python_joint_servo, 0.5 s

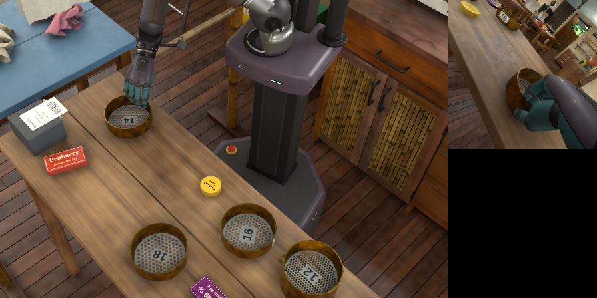R joints 52 48 -20 118 -91 -65 16, 333 -263 28, 24 5 -97, 91 34 24, 0, tips 17 45 123, 20 59 125, 4 52 124, -13 52 122, -27 54 109. Torso joints 721. Camera 1179 531 1212, -54 -32 -78, -53 85 1
arm.servo_j([0.903, 0.846, -0.345, 2.059, -1.597, -1.139, 0.274])
arm.gripper.move(0.000)
arm.move_thumb(0.017, 0.045, 0.123)
arm.move_index(0.020, 0.059, 0.125)
arm.move_middle(0.004, 0.052, 0.124)
arm.move_ring(-0.013, 0.052, 0.122)
arm.move_little(-0.027, 0.054, 0.109)
torso.move(0.721)

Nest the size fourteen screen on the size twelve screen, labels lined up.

arm.servo_j([0.886, 0.795, -0.354, 2.075, -1.617, -1.138, 0.313])
arm.move_thumb(0.017, 0.071, 0.109)
arm.move_index(0.019, 0.041, 0.117)
arm.move_middle(0.004, 0.045, 0.121)
arm.move_ring(-0.013, 0.051, 0.122)
arm.move_little(-0.027, 0.052, 0.108)
